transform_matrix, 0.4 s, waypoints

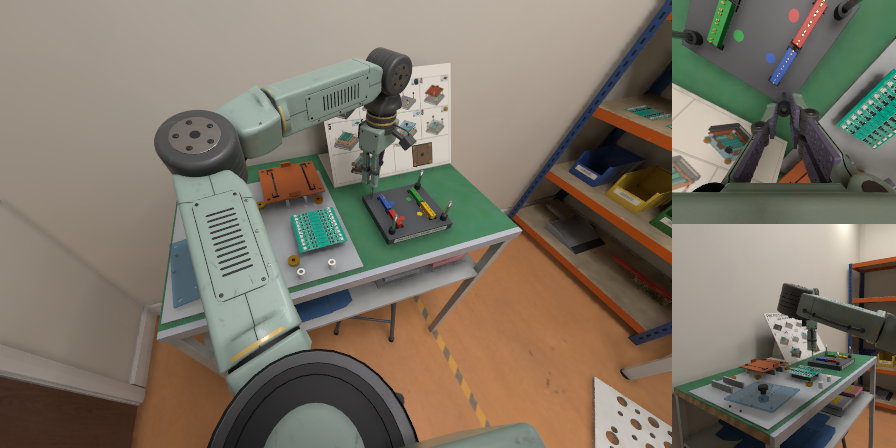R 734 -212 98, 0 0 -100, -64 77 0, 16. Base. Camera 233 -15 503, 66 -13 -74, -19 -98 0
matrix: -0.765 -0.643 0.001 0.734 -0.643 0.765 -0.001 -0.212 0.000 -0.001 -1.000 0.098; gripper: 0.016
base: 0.000 0.000 0.000

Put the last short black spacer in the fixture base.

matrix: -0.766 -0.643 0.001 0.734 -0.643 0.766 -0.001 -0.212 0.000 -0.001 -1.000 0.082; gripper: 0.012
